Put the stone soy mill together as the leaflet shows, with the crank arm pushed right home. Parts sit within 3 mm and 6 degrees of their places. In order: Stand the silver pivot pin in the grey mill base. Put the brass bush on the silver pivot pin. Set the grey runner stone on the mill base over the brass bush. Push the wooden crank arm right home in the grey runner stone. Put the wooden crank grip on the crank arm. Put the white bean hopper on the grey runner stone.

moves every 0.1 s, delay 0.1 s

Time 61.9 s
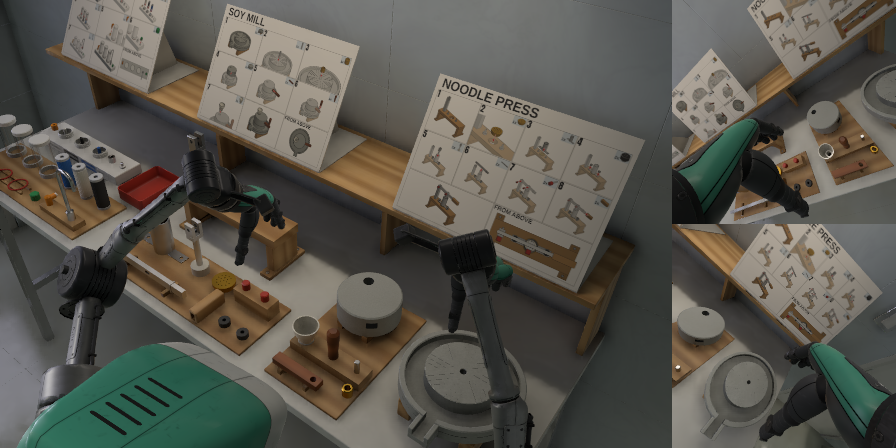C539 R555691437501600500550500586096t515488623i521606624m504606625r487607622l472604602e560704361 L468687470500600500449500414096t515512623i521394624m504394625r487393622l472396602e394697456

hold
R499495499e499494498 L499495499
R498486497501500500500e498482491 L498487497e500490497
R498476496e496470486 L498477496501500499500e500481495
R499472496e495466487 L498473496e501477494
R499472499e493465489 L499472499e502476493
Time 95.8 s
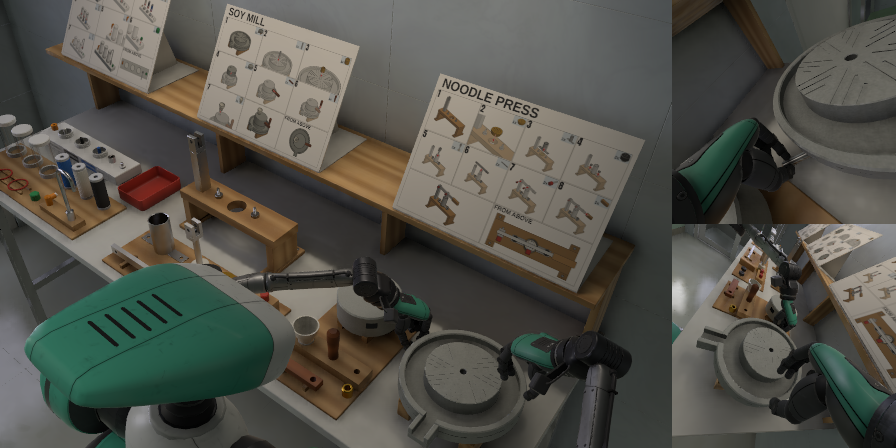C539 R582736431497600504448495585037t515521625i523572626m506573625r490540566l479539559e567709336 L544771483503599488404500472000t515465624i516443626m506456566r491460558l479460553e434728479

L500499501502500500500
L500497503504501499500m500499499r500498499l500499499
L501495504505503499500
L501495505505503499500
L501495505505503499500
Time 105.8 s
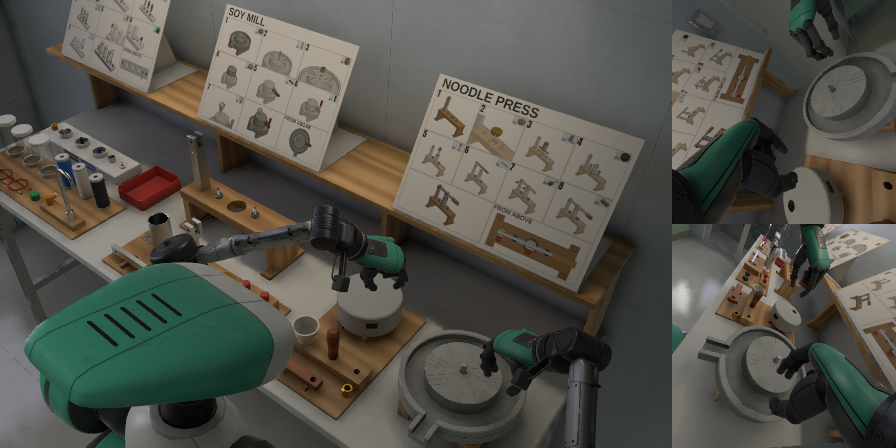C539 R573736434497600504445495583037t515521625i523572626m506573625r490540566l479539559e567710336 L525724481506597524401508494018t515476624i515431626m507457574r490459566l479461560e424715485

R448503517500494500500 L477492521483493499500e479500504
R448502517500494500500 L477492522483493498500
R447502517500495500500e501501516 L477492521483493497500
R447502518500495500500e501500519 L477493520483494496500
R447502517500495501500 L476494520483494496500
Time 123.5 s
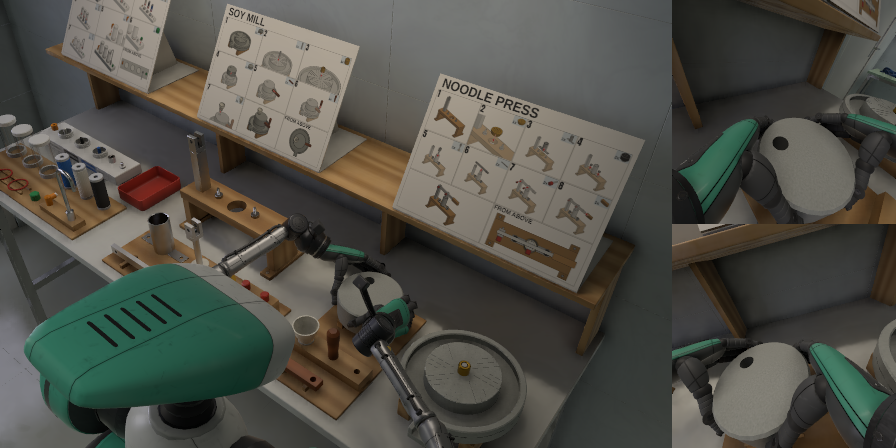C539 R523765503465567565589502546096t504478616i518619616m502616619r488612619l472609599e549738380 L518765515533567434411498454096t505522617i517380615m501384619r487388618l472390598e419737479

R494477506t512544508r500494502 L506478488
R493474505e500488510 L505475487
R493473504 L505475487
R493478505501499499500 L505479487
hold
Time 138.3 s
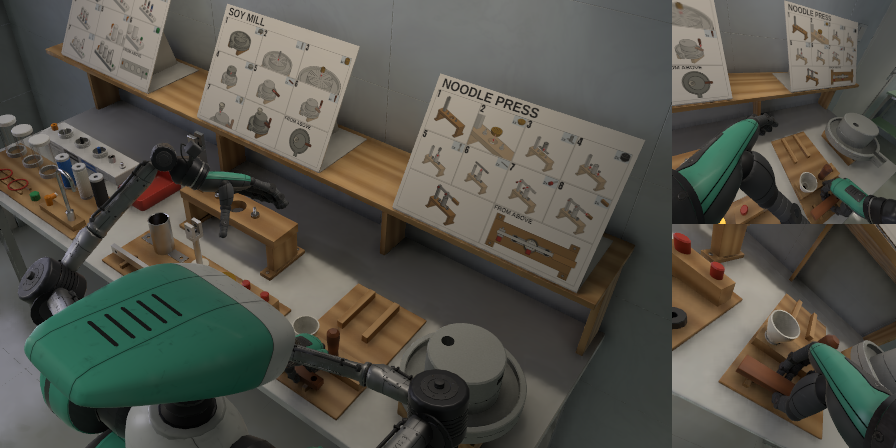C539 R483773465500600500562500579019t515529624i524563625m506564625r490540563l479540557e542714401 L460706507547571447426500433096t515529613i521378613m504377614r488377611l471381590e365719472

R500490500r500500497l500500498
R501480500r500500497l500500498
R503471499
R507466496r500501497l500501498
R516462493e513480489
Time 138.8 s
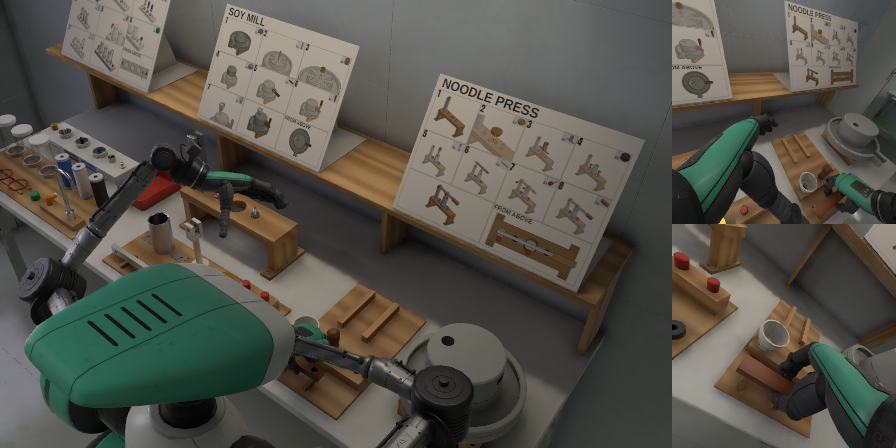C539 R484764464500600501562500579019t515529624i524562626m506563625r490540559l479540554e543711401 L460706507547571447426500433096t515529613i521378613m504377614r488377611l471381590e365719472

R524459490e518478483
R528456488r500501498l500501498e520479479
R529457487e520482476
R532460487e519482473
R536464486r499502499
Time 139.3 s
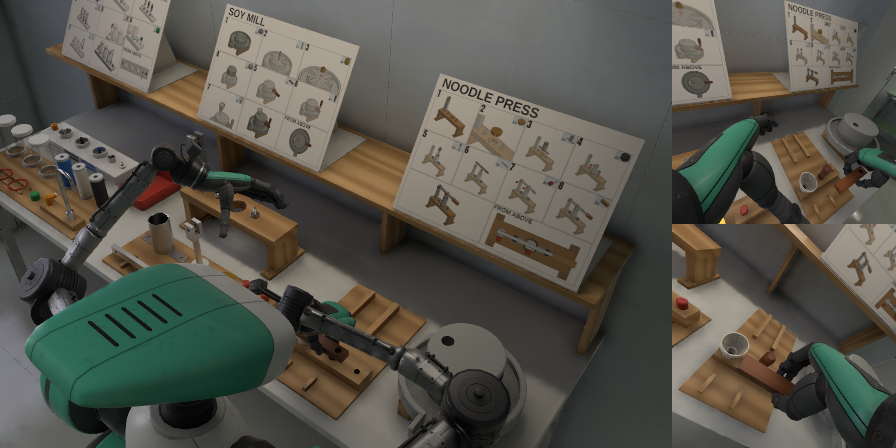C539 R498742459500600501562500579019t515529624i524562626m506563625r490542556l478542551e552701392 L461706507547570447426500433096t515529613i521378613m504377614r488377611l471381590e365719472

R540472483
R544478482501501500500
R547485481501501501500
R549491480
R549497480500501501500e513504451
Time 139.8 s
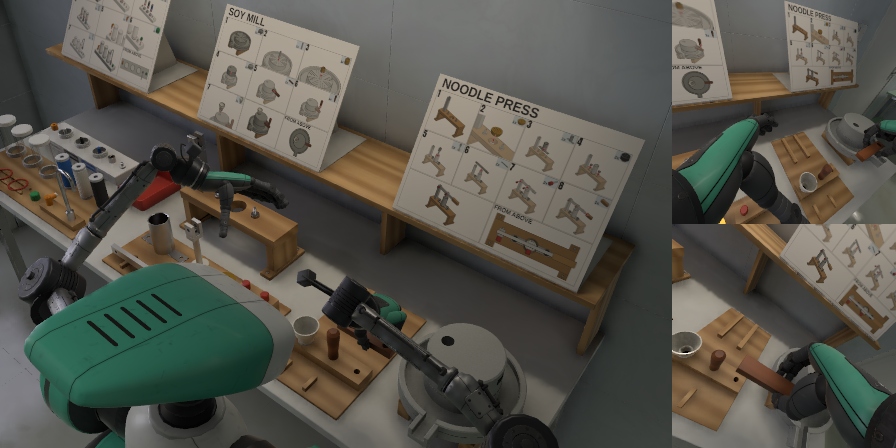C539 R521730450499600502562499578019t515529624i524562626m506563625r489543555l478542551e563697371 L461706507547570447426500433096t515529613i521378613m504377614r488377611l471381590e365719472

R549500480e509503451
R549501480501501501500
R549501480501501501500
R550501480
R550501480501502501500
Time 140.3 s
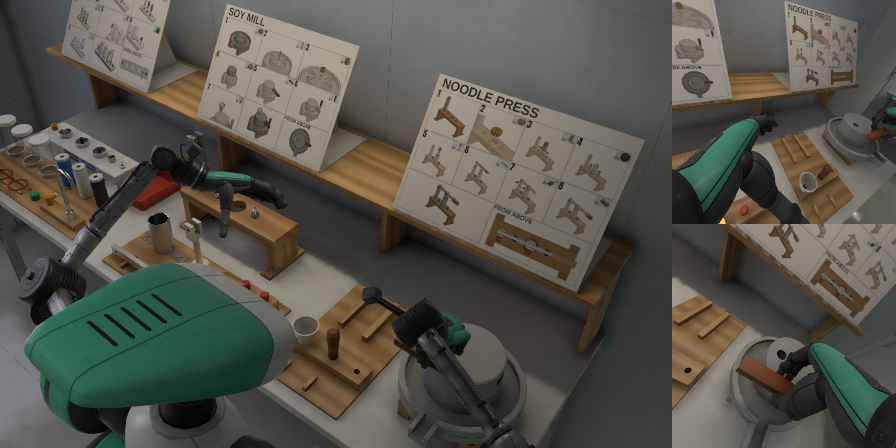C539 R547730440497600503563500577019t515529624i524562626m506563625r489543555l478542551e568700345 L461706507547570447426500433096t515529613i521378613m504377614r488377611l471381590e365719472

R549502479
R549501479
R549501480501501501500
R549501480
R549501480501501501500
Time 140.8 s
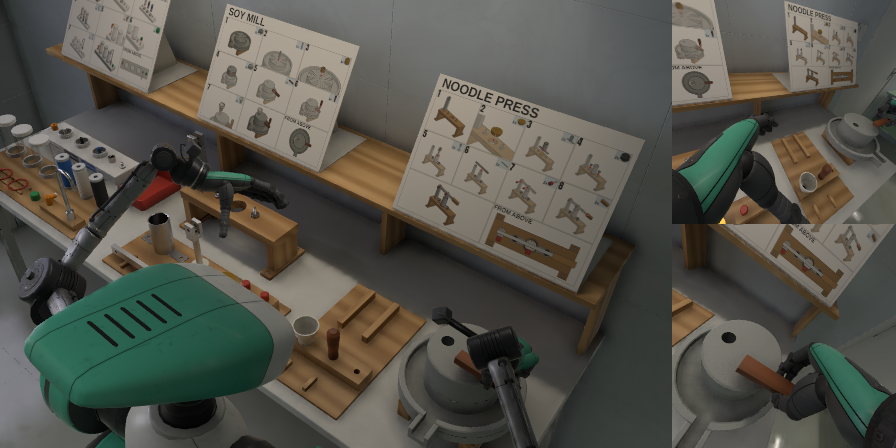C539 R573731429495600504565500576019t515529624i524562626m506563625r489543555l478542551e565703326 L460706507547571447426500433096t515529613i521378613m504377614r488377611l471381590e365719472

R548503481502502501500
R542511484503503502500
R534520489504505504500
R520528496504506506500
R507531503505506506500
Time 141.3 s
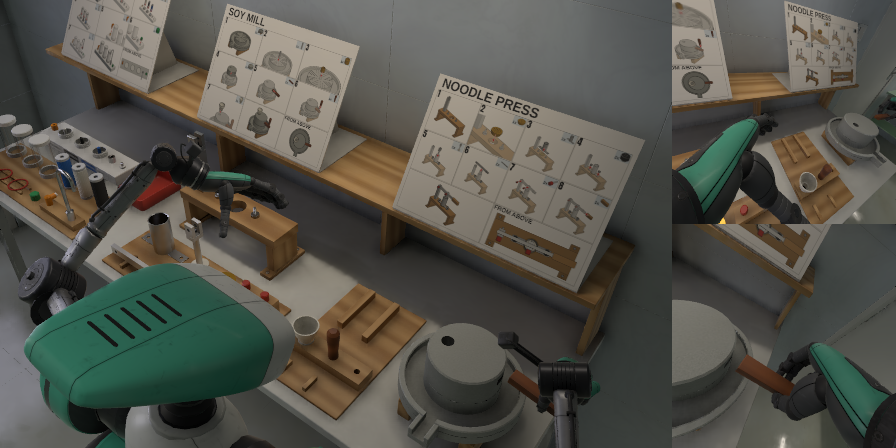C539 R595737422489599509569501572019t515529624i524562626m506563625r489543555l478542551e562704318 L461706507547571447426500433096t515529613i521378613m504377614r488377611l471381590e365719472

R497525507504505504500
R493515507502503502500t502523493e501499502
R494507505501501501500
hold
hold
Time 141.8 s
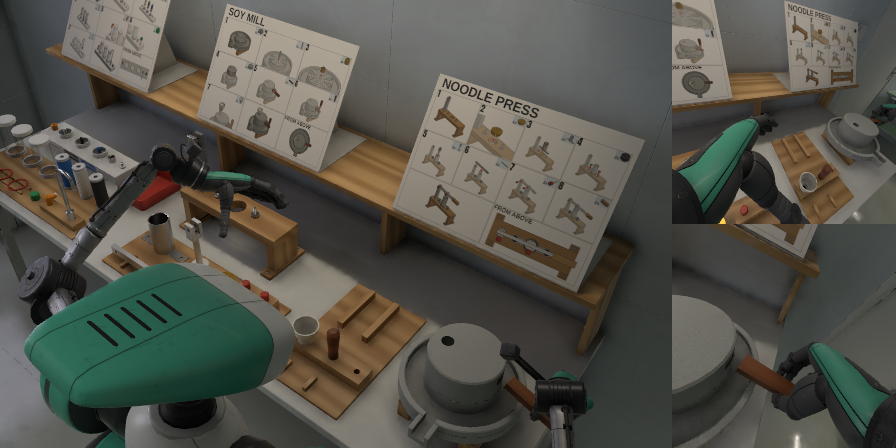C539 R594747425484598515573502568019t515529624i524562626m506563625r489543555l478542551e562705318 L460706507547571447426500433096t515529613i521378613m504377614r488377611l471381590e365719472

hold
R497500502501501500500
R494501504
R494501504501501500500
R495500504
R496499503
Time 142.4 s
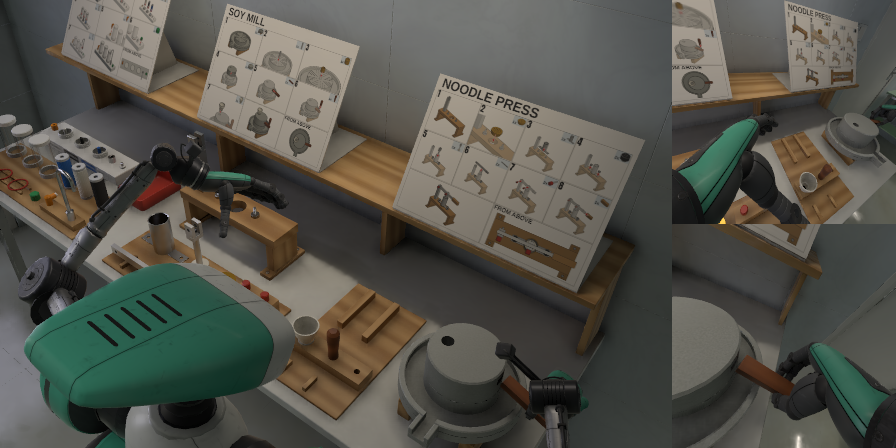C539 R592747426484597516574501567019t515529624i524562626m506563625r489543555l478542551e562705318 L460706507547571447426500433096t515529613i521378613m504377614r488377611l471381590e365719472

R497499502
R498500501
hold
R498501499
R497502498
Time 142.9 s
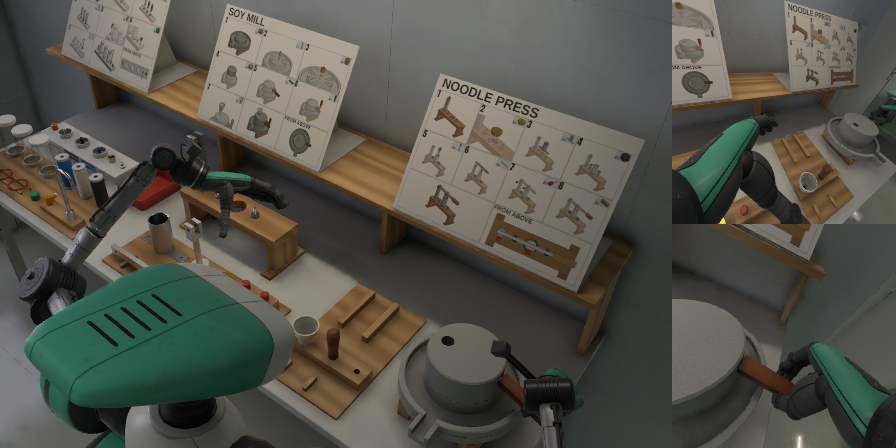C539 R590747427484597516574501567019t515529624i524562626m506563625r489543555l478542551e563705319 L461706507547571447426500433096t515529613i521378613m504377614r488377611l471381590e365719472

R497503498
hold
R498498502497497497500
R498494506495494494500
R499491509493491491500
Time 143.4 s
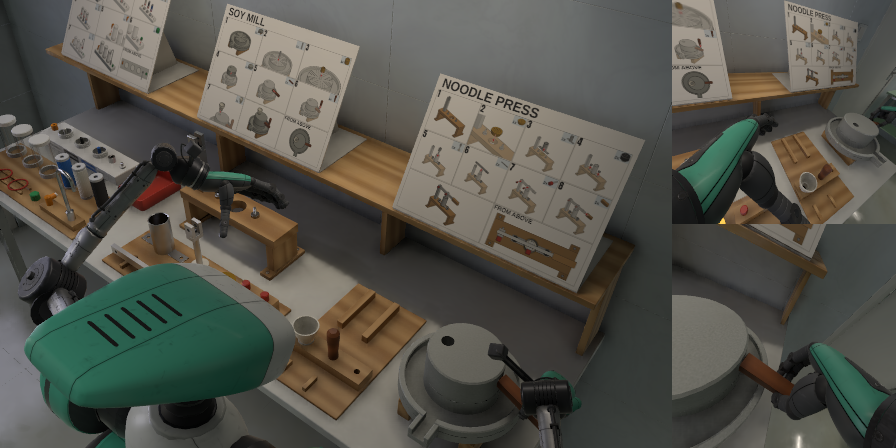C539 R590748427486598515573501568019t515529624i524563626m506563625r489543555l478542551e563705319 L461706507547571447426500433096t515529613i521378613m504377614r488377611l471381590e365719472

R499490510493491491500t501522492
R499493506495494494500
R500497502
hold
hold
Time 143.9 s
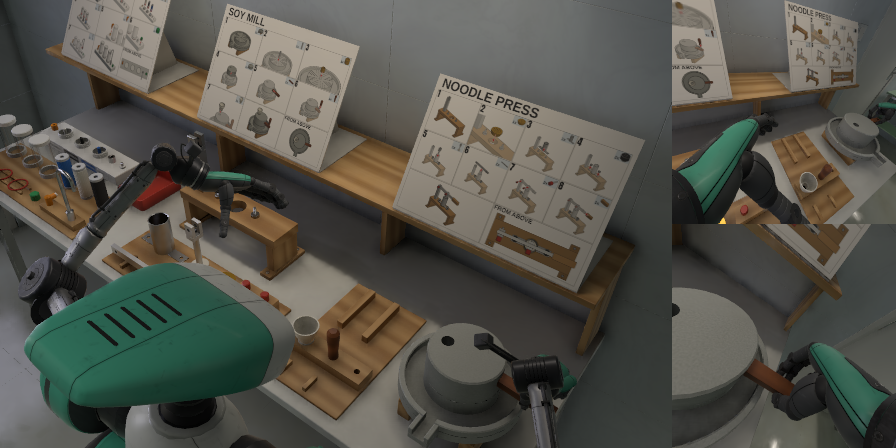C539 R590745430496600504565499576019t515529624i524563626m506563625r489543555l478542551e565705324 L460706507547571447426500433096t515529613i521378613m504377614r488377611l471381590e365719472

hold
hold
R499499501500500499500
R498498502499499498500
R498498502499498498500
R498498503499498498500
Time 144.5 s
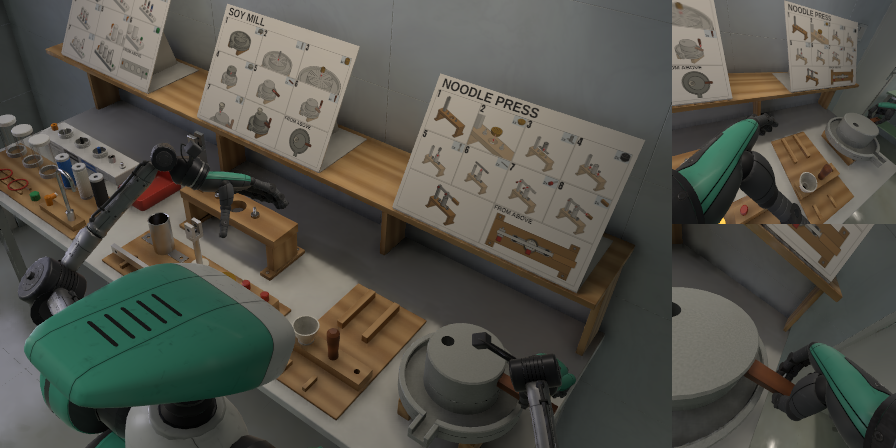C539 R589745430498600504564499577019t515529624i524563626m506563625r489543555l478542551e565705325 L461706507547571447426500433096t515529613i521378613m504377614r488377611l471381590e365719472

R496498504
R493498506499499499500
R492498507
R491499507
R491500507
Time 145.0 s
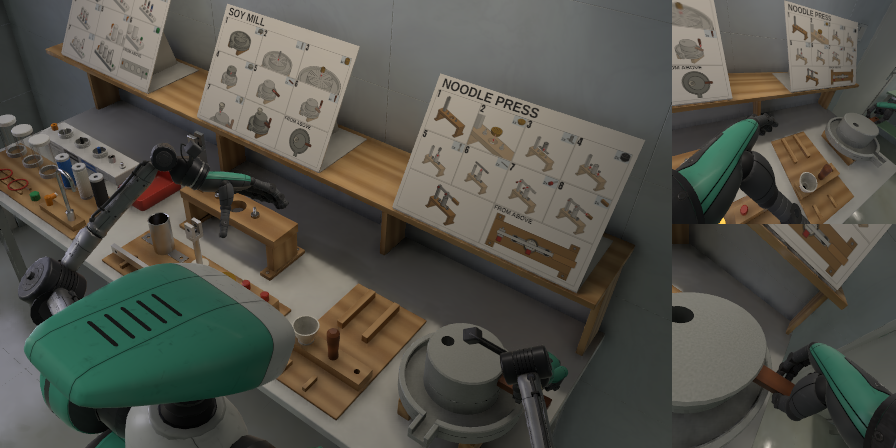C539 R587744433500600502563498578019t514529624i524563626m506563625r489543555l478542551e566705327 L461706507547571447426500433096t515529613i521378613m504377614r488377611l471381590e365719472

R492500506500499500500
R493500505
R494499504
hold
R498499502
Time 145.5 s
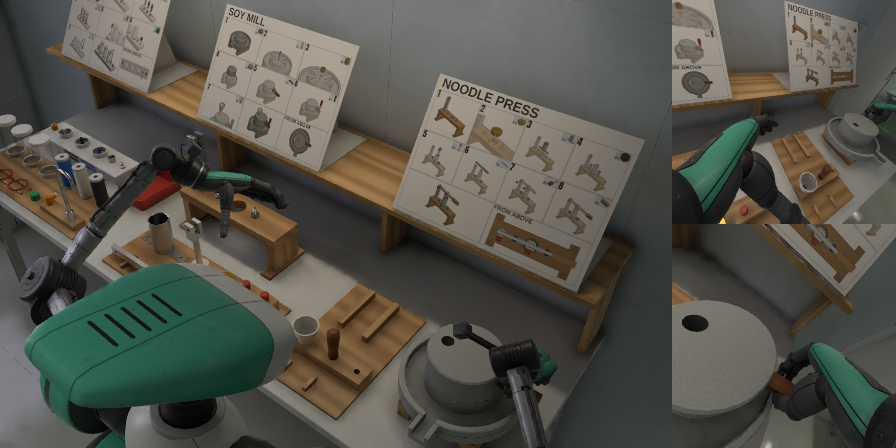C539 R583744435500600502562498578019t514529624i523563626m505563625r489543555l478542551e566706330 L461706507547571447426500433096t515529613i521378613m504377614r488377611l471381590e365719472

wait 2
Rt501517495i499490497m500492497
R497499501t500506499i500497499m500497499
R497498501t500499500i500501500m500501500
R498496501i500502500
R499486500t501499500i500502500m500502500
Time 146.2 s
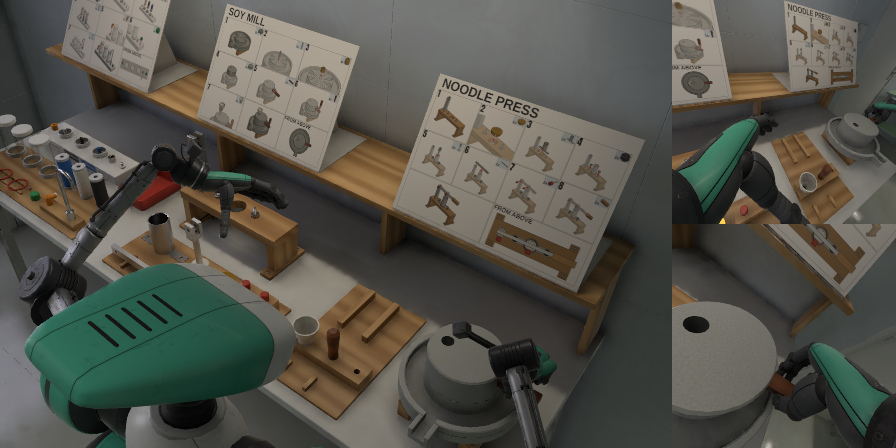C539 R583744436500600502562498578022t513527624i524563626m505564626r489543555l478542551e566706330 L461706507547571447426500433096t515529613i521378613m504377614r488377611l471381590e365719472

R498475501t501498500i500502500m500502500
R487470506t501495500i500506500m500506500r500499501l500499501
R474471512t501490500i500511500m500511500l500500503e503489517
R462482519i500510500m501510500r500498506l501498505
R454493523r500499504l501499503
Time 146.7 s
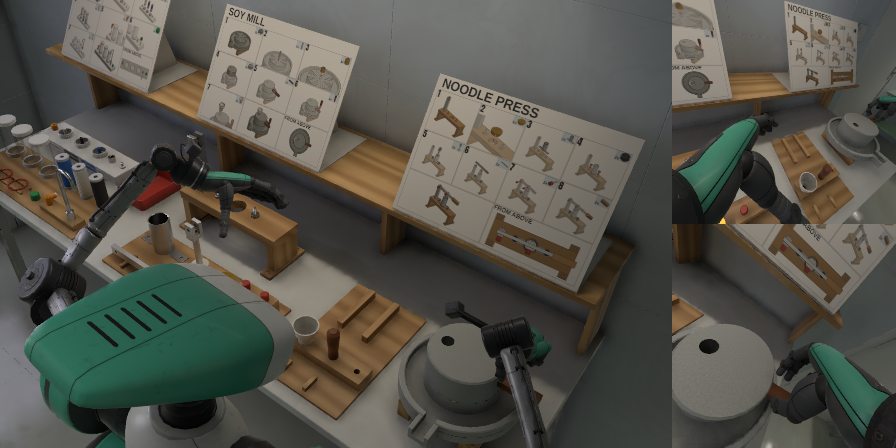C539 R577732438500600502562498578035t514521624i524571626m505571626r490542556l478541552e567702334 L461706507547571447426500433096t515529613i521378613m504377614r488377611l471381590e365719472

R450500525499500500500r500499507l501498505
R449500525
R449500525r500499504e498494541
R449500524r500500502l500500501e496493540
R450500524r500500501e493494542
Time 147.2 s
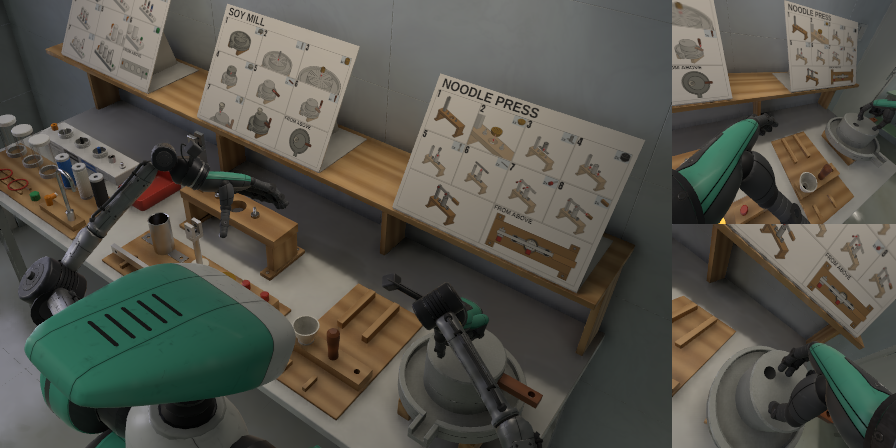C539 R551731451500600502562499578046t514516624i524577626m506577626r490540565l478539559e568701353 L461706507547571447426500433096t515529613i521378613m504377614r488377611l471381590e365719472

R450500524e489494545
R450500525499500500500l501500501
R450499525
R450500524
R450501524
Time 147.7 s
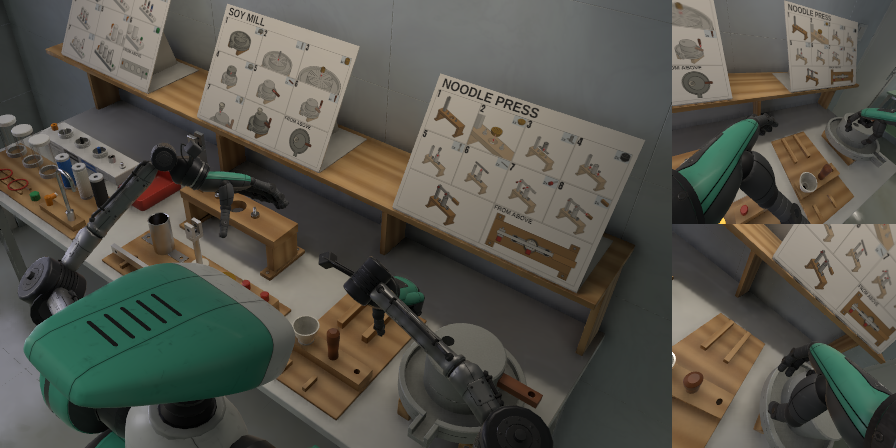C539 R525731464500600501562499578046t514516624i524577626m506577626r490540566l479539560e561698377 L461706507547571447426500433096t515529613i521378613m504377614r488377611l471381590e365719472

R452505523e474496539
R457511521500499501500e474498534
R469522515
R481532509500500500500
R492533504
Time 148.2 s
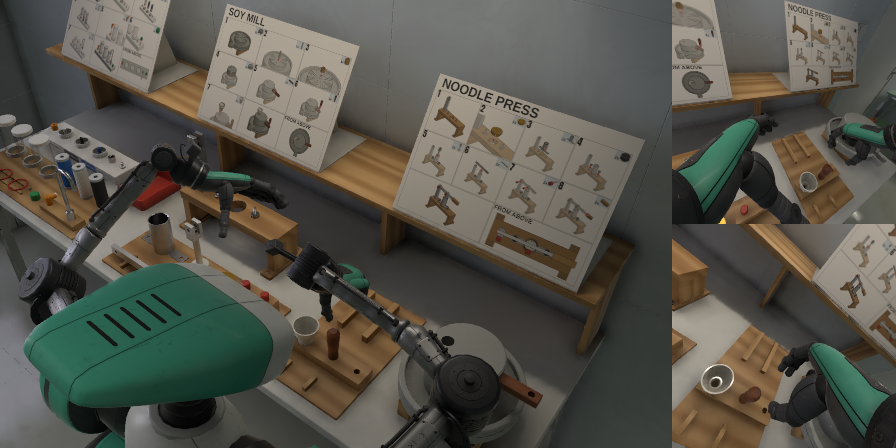C539 R501736475500600500562500579046t515516624i524577626m506577626r490541566l479539560e548698396 L460706507547571447426500433096t515529613i521378613m504377614r488377611l471381590e365719472

R498526500
R500515499
hold
hold
hold
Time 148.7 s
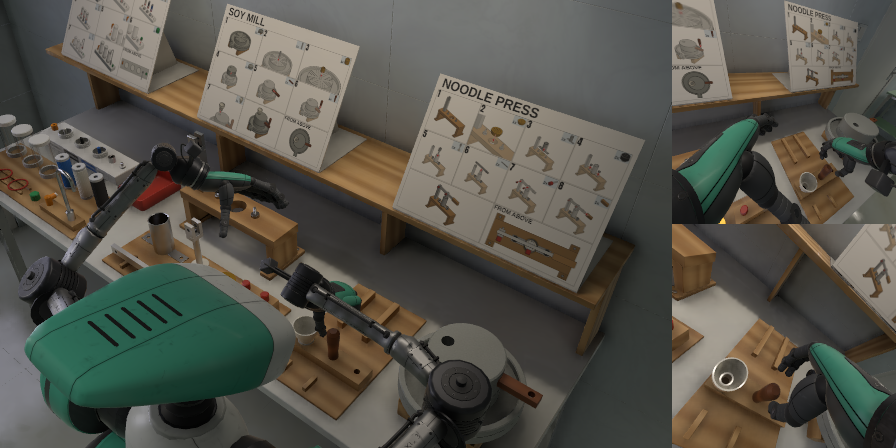C539 R499747476500600500562500579046t515516624i524577626m506577626r490541566l479539560e547703398 L461706507547571447426500433096t515529613i521378613m504377614r488377611l471381590e365719472

R501507498
R501515497
R501519498e503506497
R501518498
R500516499500499500500
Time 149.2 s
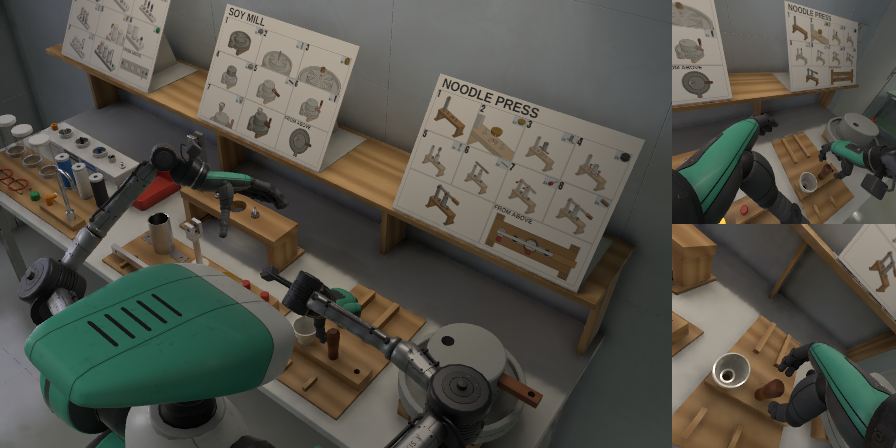C539 R500752475500600500562500579046t515516624i524577626m506577626r490541566l479539560e547705397 L461706507547571447426500433096t515529613i521378613m504377614r488377611l471381590e365719472

R500513499
R500507500
hold
hold
hold
Rt500505500i500494500m500494500
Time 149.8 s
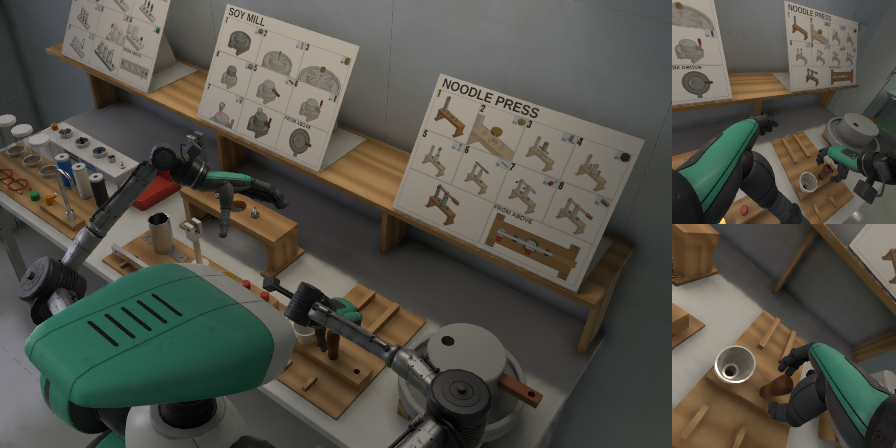C539 R500758475500600500561500579046t515516624i524577626m506577626r490541566l479539560e548708397 L460706507547571447426500433096t515529613i521378613m504377614r488377611l471381590e365719472

hold
Rt500505500i500494500m500494500
Rt500504500i500493500m500494500
Rt500504500i500493500m500494500
Rt500504500i500493500m500494500
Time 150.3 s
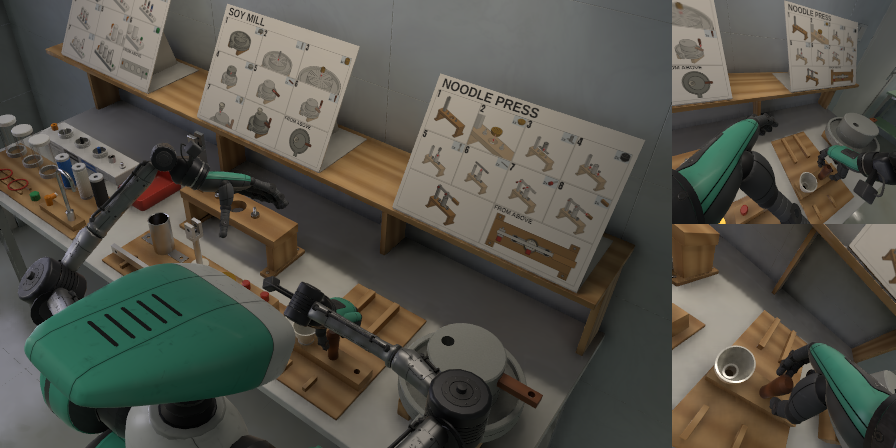C539 R500758475500600500561500579031t515522624i524568626m506568626r490541566l479539560e548708397 L460706507547571447426500433096t515529613i521378613m504377614r488377611l471381590e365719472

Rt500505500i500493500m500494500
Rt500505500i500493500m500494500
R500500499t501500500i500498500m500494500
Rt501505499i499496499m500498499l500500499
Rt501510498i499495498m500498498r500500498l500500498
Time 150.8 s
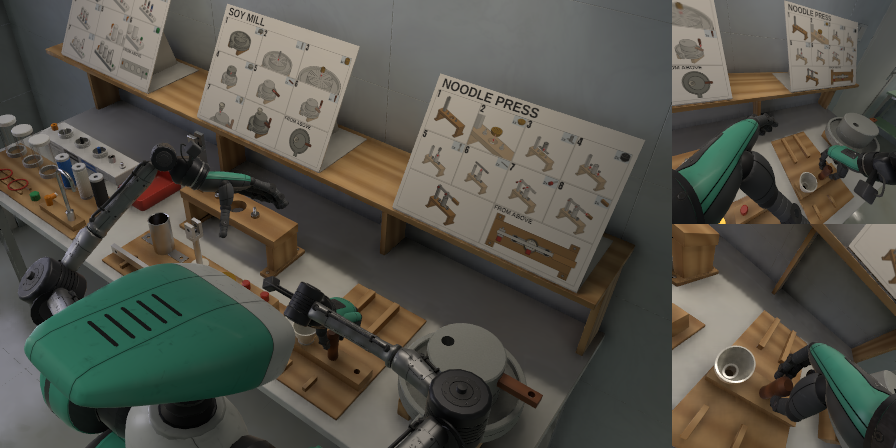C539 R500758475500600500561500579023t515524625i524561626m507561626r490541566l479539560e548708397 L460706507547571447426500433096t515529613i521378613m504377614r488377611l471381590e365719472

Rr500500497l501500497
R500500500r500500497
Rm500497498r500500497l501500497
R500495500r500500497
R500487500
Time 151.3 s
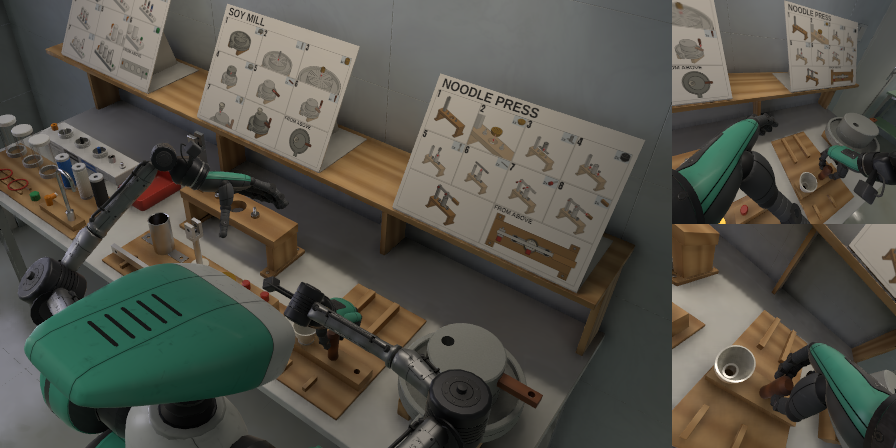C539 R500758475500600500561500579022t515525625i524561626m507562625r490540562l479539556e548708396 L460706507547571447426500433096t515529613i521378613m504377614r488377611l471381590e365719472

R500478500t501509498r500501497l500500498
R500472500t501510498
R500465500i499494498r500501497l500501498e499482501
R499456500e498477501
R500449499e497476501
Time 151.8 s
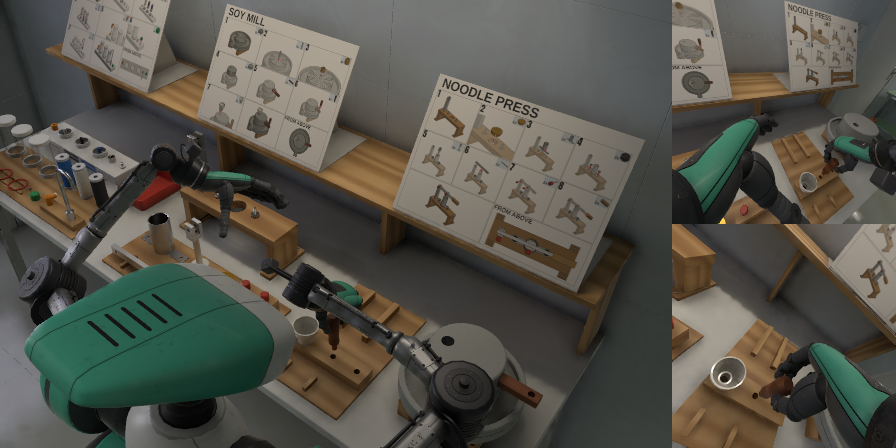C539 R500744475500600500561500579021t515526625i524561626m507562625r490541558l479540553e548702397 L461706507547571447426500433096t515529613i521378613m504377614r488377611l471381590e365719472

R501447499r500501498l500501499e497476500
R506449497e499477497
R514451493
R525459487m499497499r500501499l500501499
R535470482
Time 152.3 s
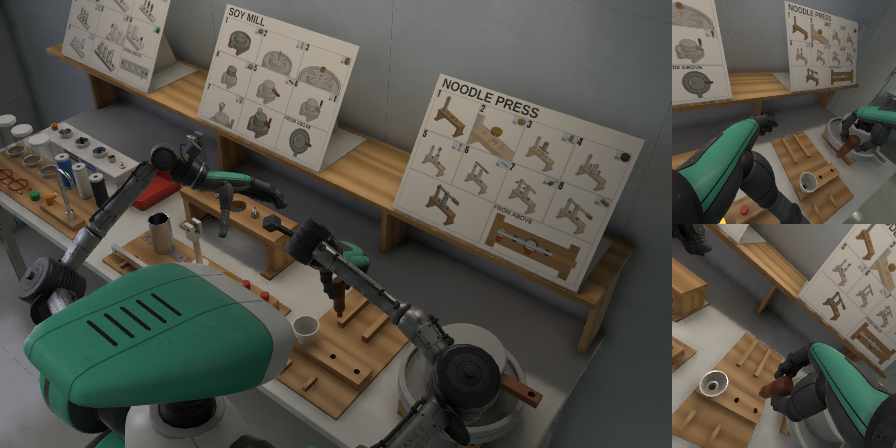C539 R504717473500600500561500579021t515526625i524561626m507562625r490542556l478541551e547690395 L460706507547570447426500433096t515529613i521378613m504377614r488377611l471381590e365719472

R542483478
R546492476e525503463
R547498476e523506462
R547500476e520506461
R546501476
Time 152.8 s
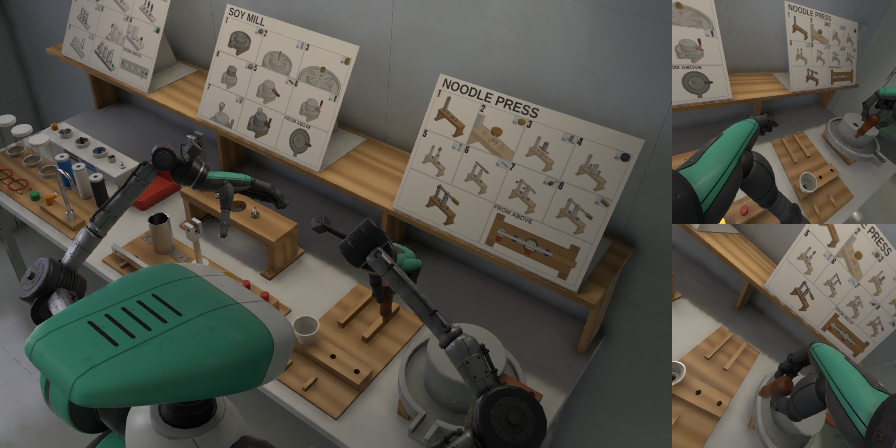C539 R527711461500600500561500579021t514526625i524561626m506562625r490543556l478542551e559690378 L461706507547570447426500433096t515529613i521378613m504377614r488377611l471381590e365719472

R547500476
R547500476
R547500475
R547500476
R547500476e504506464
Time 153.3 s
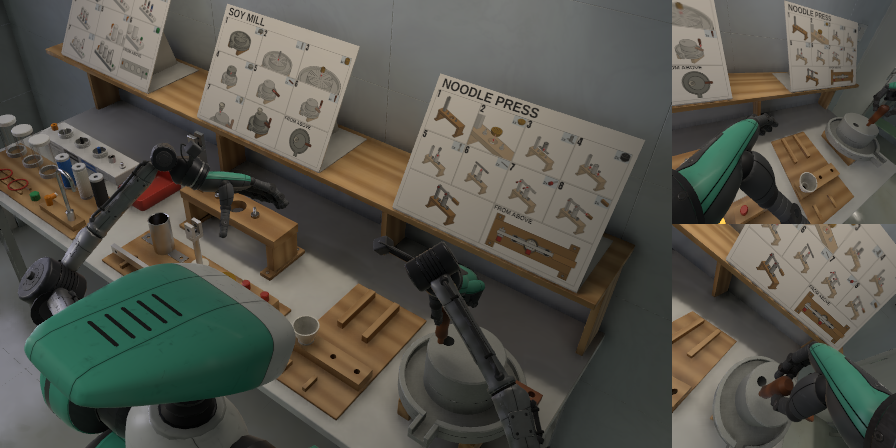C539 R552711449500600500561500579021t514526625i524561626m506562625r490543556l478542551e567695358 L461706507547570447426500433096t515529613i521378613m504377614r488377611l471381590e365719472

R546500476e502504465
R546500475e500503468
R547500476500501499500
R547500476
R542505478
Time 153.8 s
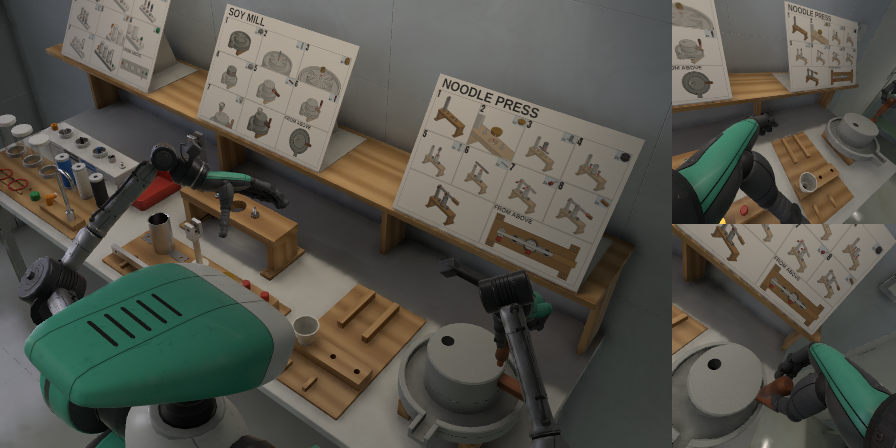C539 R577711436500600500562500579021t514526625i524561626m506562625r490543556l478542551e567698340 L460705507547571447426500433096t515529613i521378613m504377614r488377611l471381590e365719472

R535511481
R524516487
R511519494
R502516499
hold
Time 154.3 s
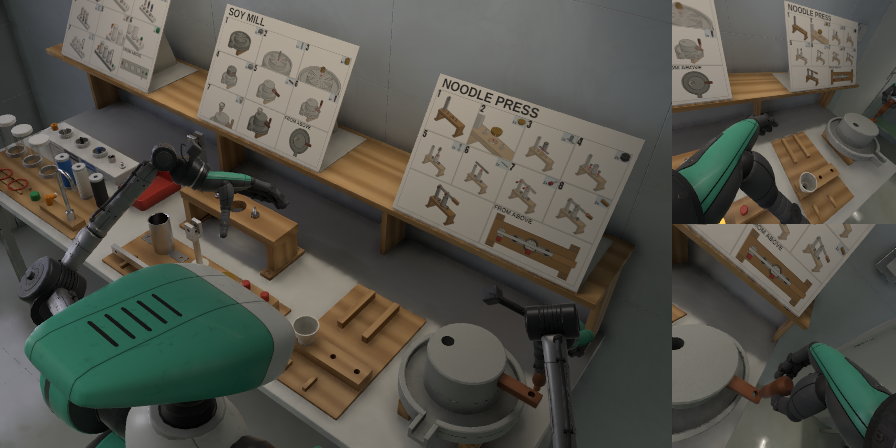C539 R591719429500600500562500579021t514526625i524561626m506562625r490543556l478542551e566701331 L461706507547571447426500433096t515529613i521378613m504377614r488377611l471381590e365719472

hold
Rt502510498m501498500
hold
R500500501499500501500
R500502502499500502500
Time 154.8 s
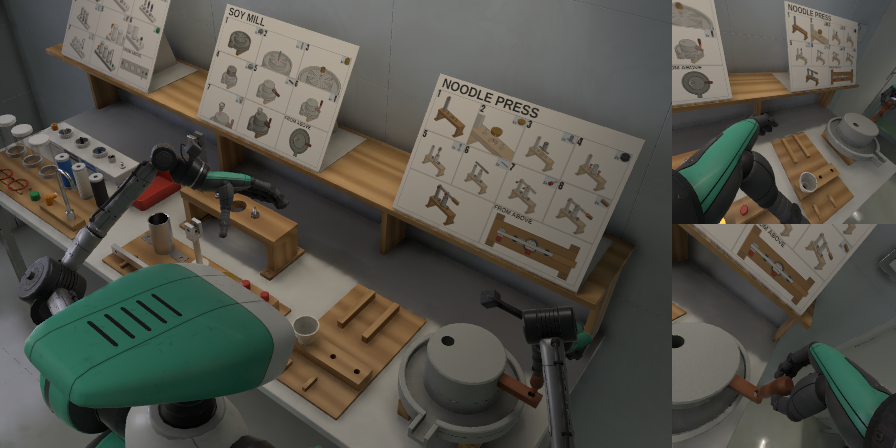C539 R590720430500600500562500579021t515526625i525561626m507563626r490543556l478542551e566701331 L461706507547571447426500433096t515529613i521378613m504377614r488377611l471381590e365719472

R500503503498500502500
R499504502498499502500
R499503502499500502500
hold
R500500500500500500500
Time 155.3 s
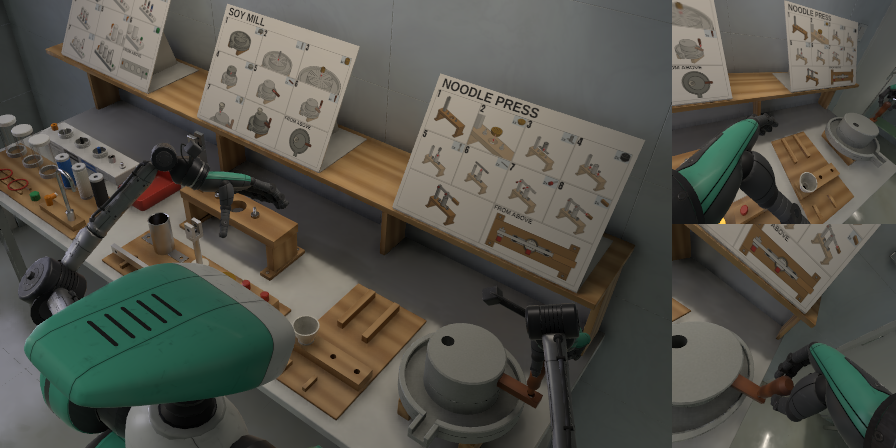C539 R590721431496600497562504579021t515526625i525561626m507563626r490543556l478542551e567702333 L461706507547571447426500433096t515529613i521378613m504377614r488377611l471381590e365719472

hold
hold
R502499499
R503499498
hold
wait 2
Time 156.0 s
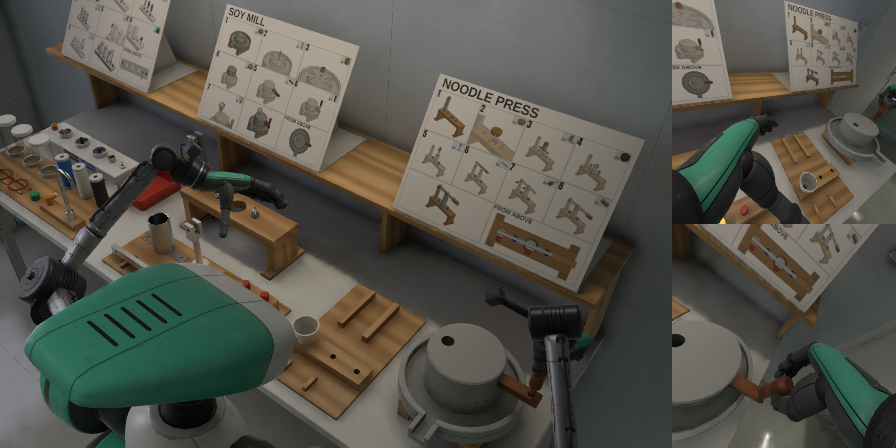C539 R591721430497600497561504579021t515526625i525561626m507563626r490543556l478542551e567702333 L461706507547571447426500433096t515529613i521378613m504377614r488377611l471381590e365719472

R500502500
R500504500
R500505500
R499504500
hold
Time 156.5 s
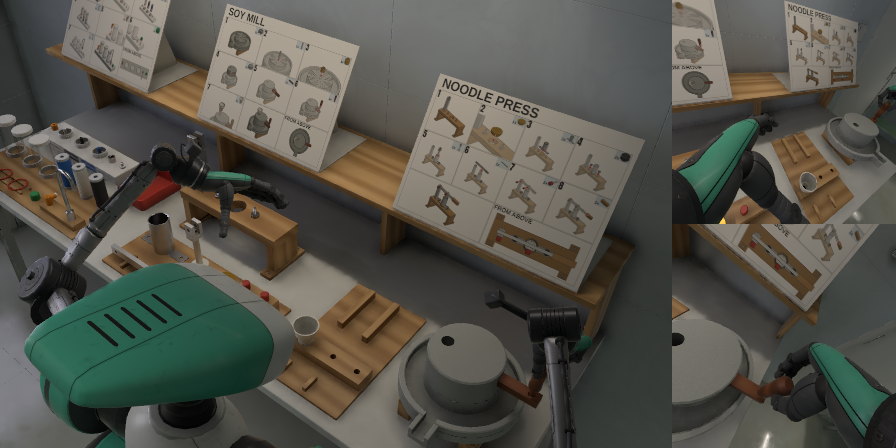C539 R591723430497600497561504579021t515526625i525561626m507563626r490543556l478542551e567702333 L461706507547571447426500433096t515529613i521378613m504377614r488377611l471381590e365719472

hold
hold
R501504500
R501508501
R501510501t503510498i498493498
R500509501
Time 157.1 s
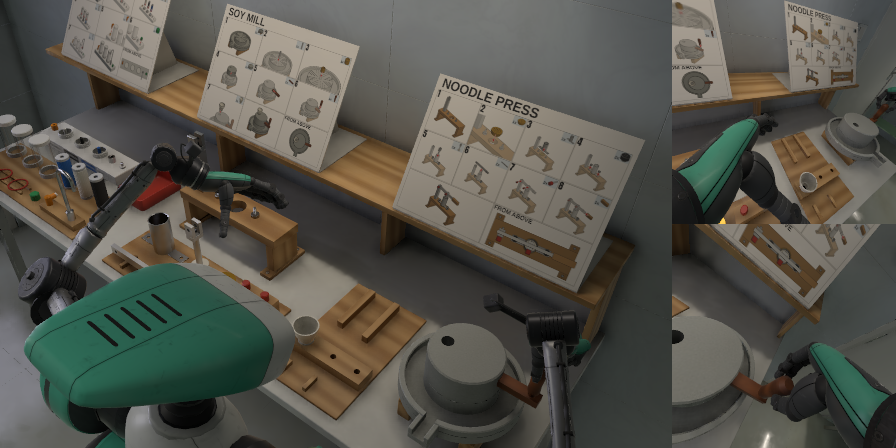C539 R591726431497600497561504579021t515526625i525561626m507563626r490543556l478542551e567703332 L461706507547571447426500433096t515529613i521378613m504377614r488377611l471381590e365719472

R500506500
hold
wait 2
R500499500t501505499i499496499m500499500
R500498500t499500500i500499500m500499500
Rt500499500i500501500m500501500
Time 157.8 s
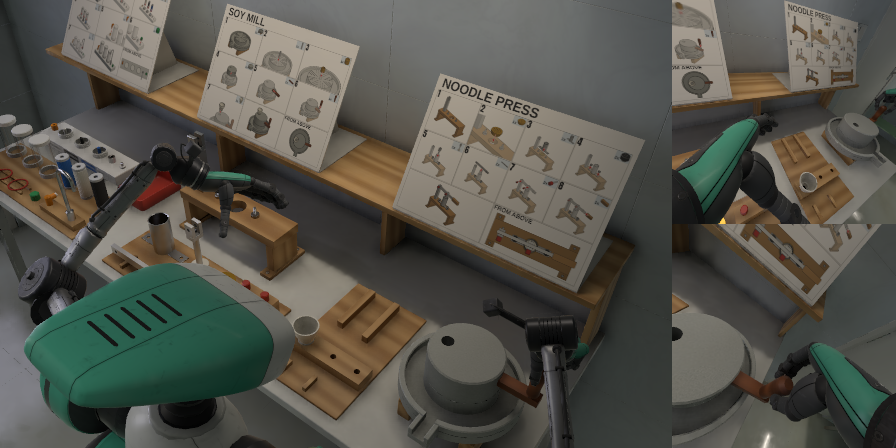C539 R591728431497600497561504579022t516526625i524562626m507562626r490543556l478542551e567703332 L461706507547571447426500433096t515529613i521378613m504377614r488377611l471381590e365719472

R500496500t500498500i500502500m500502500
R499487500t500498500i500503500m500503500e500493501
R496478501t500498500i500503500m500503500
R482478509t500493499i500510499m500509499r500499504l500499503
R466486518t500489499i500514499m500513499r500499503
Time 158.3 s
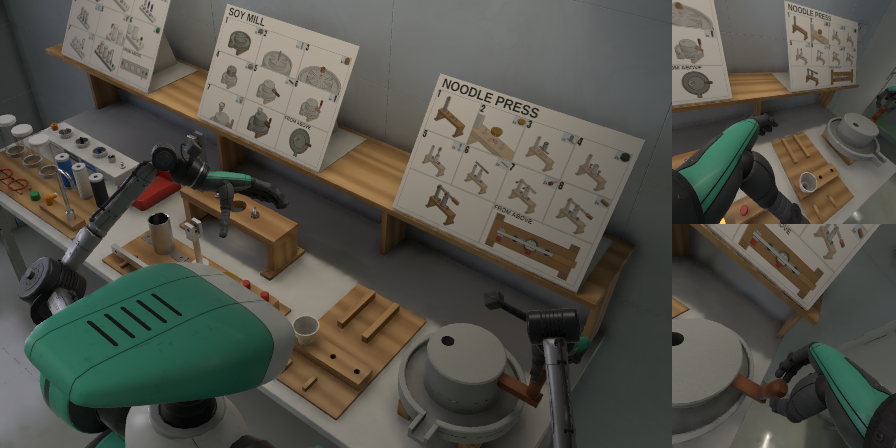C539 R591722431497600497561504579028t515523625i524565626m507566626r490543556l478542551e567701333 L461705507547571447426500433096t515529613i521378613m504377614r488377611l471381590e365719472

R456493525t500485500i500517500m500517500r500498506l501498506
R453498526t500484500i499517500m499517500r500499504l500499504
R452500526501500500500t500485500i499516500m499516500l500500503
R452500525t500491500r500500502l500500502e500495529
R453499525t500497500m500505500r500500502e499494531
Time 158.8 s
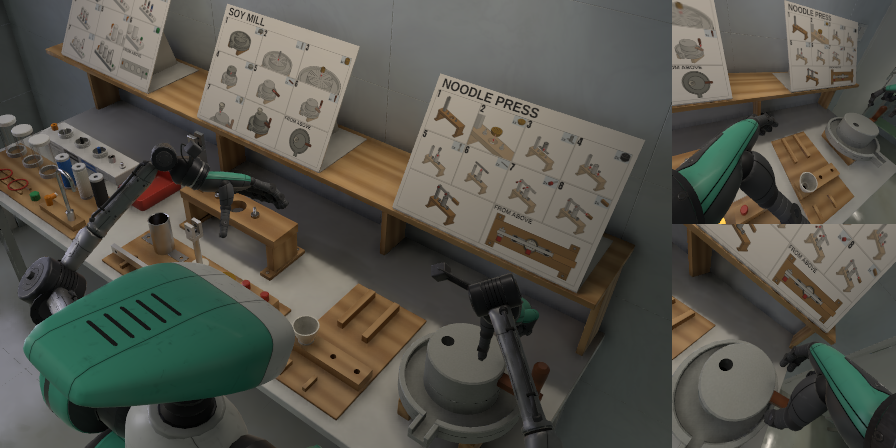C539 R569719443497600498562503579073t515502624i524590626m506589625r490541562l478540557e568700345 L461706507547571447426500433096t515529613i521378613m504377614r488377611l471381590e365719472

R452499526500500499500e497493535
R452500526r500500502l501500501
R452500526
R452500525
R453499525501500500500
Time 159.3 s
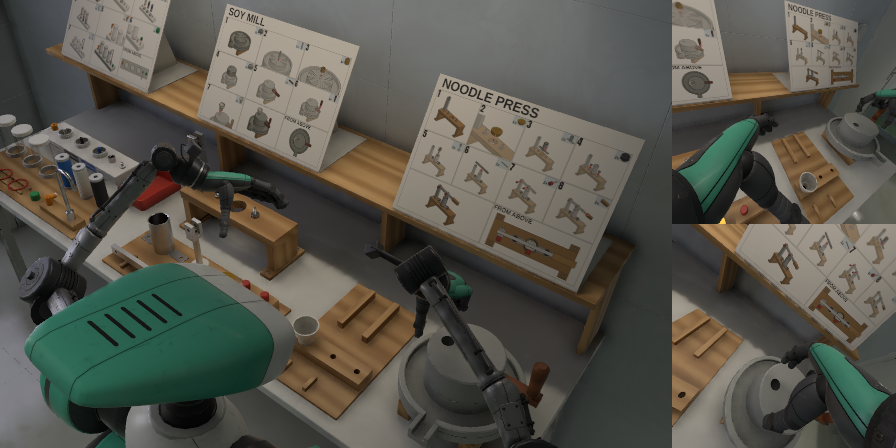C539 R543719456498600498562503579081t515499624i523595626m506594625r490541565l479540559e565697364 L460706507547571447426500433096t515529613i521378613m504377614r488377611l471381590e365719472

R453499525r500499501e484492538
R452500526e480490539
R452500526
R452500525
R452499525501499499500
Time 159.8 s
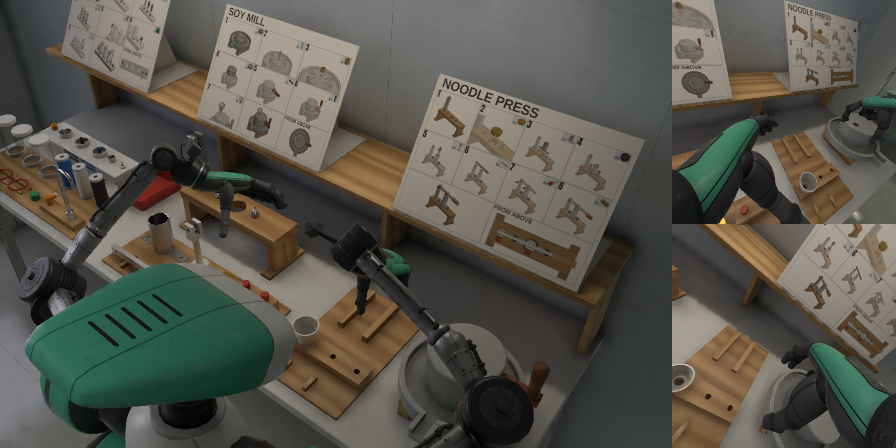C539 R518719470499600499562502578081t515499624i523595626m506594625r490540566l479540559e555693386 L461706507547571447426500433096t515529613i521378613m504377614r488377611l471381590e365719472

R453500525
R454503524e466493531
R456508523
R462518520501500500500
R471530515e479505516
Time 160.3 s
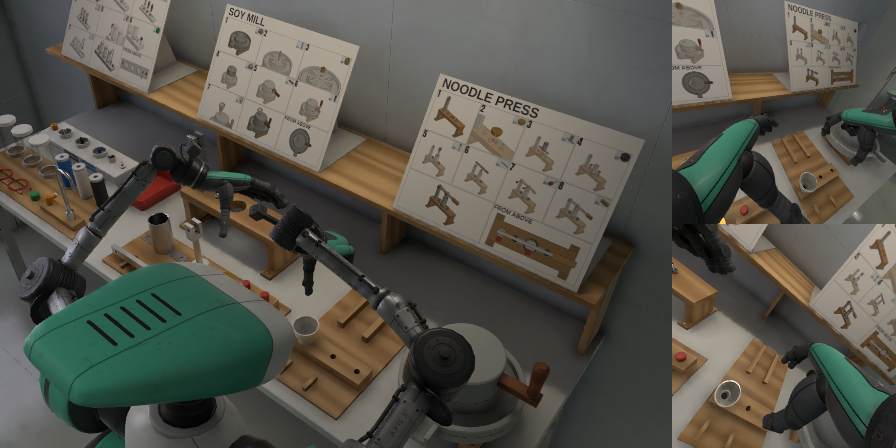C539 R493720483500600499561501579081t515499624i523595626m506594625r490540566l479540559e537690404 L460705507547571447426500433096t515529613i521378613m504377614r488377611l471381590e365719472

R483536509e490503507
R493539504e498509503
R498539501501500500500e502515501
R499540500e502518501
R500533500e502520501
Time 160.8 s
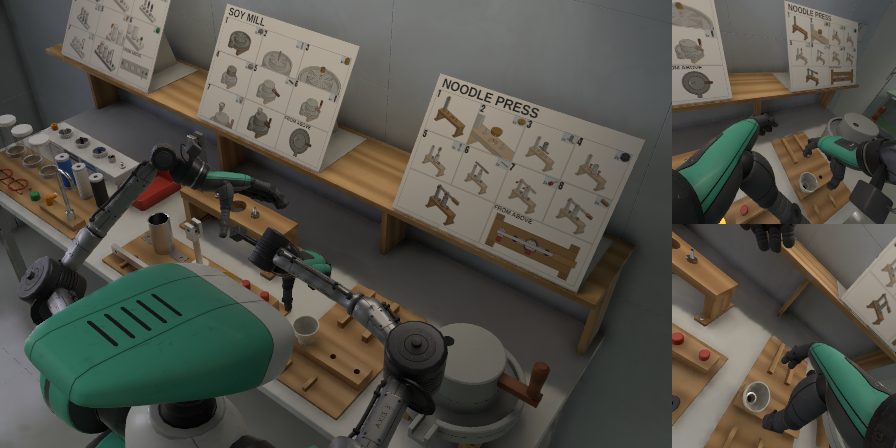C539 R484739487500600499562500579081t515499624i523595626m506594625r490540566l479540559e532695409 L461706507547571447426500433096t515529613i521378613m504377614r488377611l471381590e365719472

R500526499
R500514499
hold
R500500500
hold
